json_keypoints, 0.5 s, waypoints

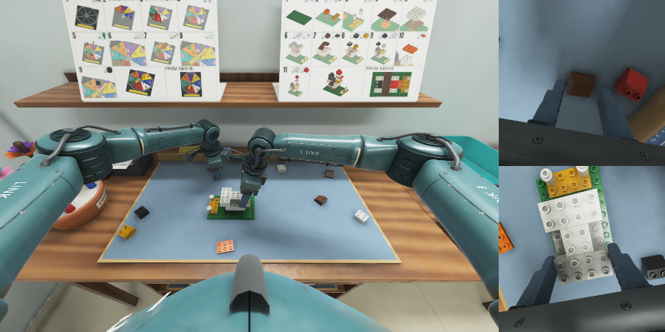R 451 20 81, 0 25 -97, 100 -1 0, 63. L 600 133 36, 11 0 -99, 94 31 11, 41. Base. Head 0 42. Camera 111 -1 512, 74 0 -67, 0 -100 0
{"right": {"points": [450.8, -10.0, 196.7, 410.1, 20.8, 80.5, 492.7, 20.0, 80.7]}, "left": {"points": [586.9, 132.8, 154.9, 629.5, 142.9, 39.0, 571.5, 123.6, 32.3]}, "base": [0.0, 0.0, 0.000], "head": [0.000, 0.732]}

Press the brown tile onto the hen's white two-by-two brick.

{"right": {"points": [451.0, -11.2, 197.3, 415.2, 19.7, 81.1, 487.7, 19.0, 81.3]}, "left": {"points": [596.0, 133.8, 145.7, 631.0, 144.1, 27.3, 572.2, 124.7, 24.4]}, "base": [0.0, 0.1, 0.000], "head": [0.002, 0.732]}
